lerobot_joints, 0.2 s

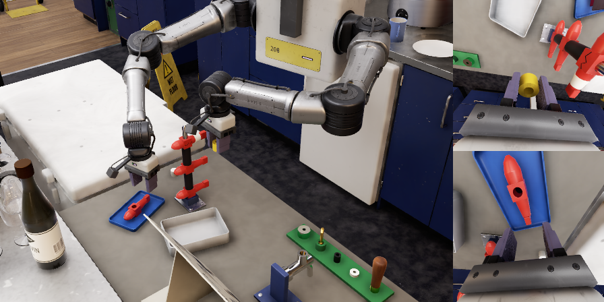R joints 80 25 -107 69 -91 67 -140, 615 -171 48, -1 0 -100, 10 -100 -1, 49. L joints 84 21 -88 100 84 -91 65, 495 29 206, 0 0 -100, -24 -97 0, 31. Torso joints 410. Base. Camera 1384 805 974, -64 -53 -56, -63 77 -2
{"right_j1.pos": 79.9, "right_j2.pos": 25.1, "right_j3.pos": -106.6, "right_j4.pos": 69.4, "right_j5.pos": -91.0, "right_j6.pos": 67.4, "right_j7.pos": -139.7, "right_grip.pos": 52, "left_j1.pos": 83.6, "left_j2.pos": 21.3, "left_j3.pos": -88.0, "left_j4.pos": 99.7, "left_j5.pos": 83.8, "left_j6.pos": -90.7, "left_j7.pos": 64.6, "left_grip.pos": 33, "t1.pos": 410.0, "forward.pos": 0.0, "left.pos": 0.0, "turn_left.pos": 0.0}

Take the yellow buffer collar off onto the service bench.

{"right_j1.pos": 79.2, "right_j2.pos": 21.3, "right_j3.pos": -105.5, "right_j4.pos": 61.0, "right_j5.pos": -89.6, "right_j6.pos": 68.0, "right_j7.pos": -147.9, "right_grip.pos": 52, "left_j1.pos": 79.2, "left_j2.pos": 24.8, "left_j3.pos": -90.4, "left_j4.pos": 102.1, "left_j5.pos": 79.3, "left_j6.pos": -87.2, "left_j7.pos": 64.0, "left_grip.pos": 0, "t1.pos": 409.9, "forward.pos": 0.0, "left.pos": 0.0, "turn_left.pos": 0.0}
